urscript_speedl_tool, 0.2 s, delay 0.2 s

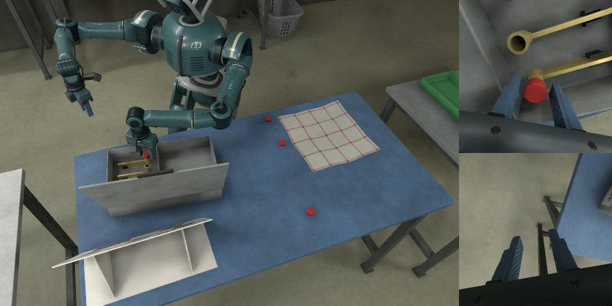R -561 906 957, 1 100 1, 71 0 -71, 37. L -318 1014 817, 0 100 0, -95 0 31, 41. Base. Camera 1075, 1 77 63, 100 -2 0

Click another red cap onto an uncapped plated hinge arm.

speedl(in_tool([0.000, 0.000, 0.000, 0.00, 0.00, 0.00]), a=5) # right
rq_move(170) # right
speedl(in_tool([0.003, -0.038, -0.138, 0.00, 0.00, 0.00]), a=5) # left
rq_move(135) # left
set_base([0.000, 0.000, 0.00])
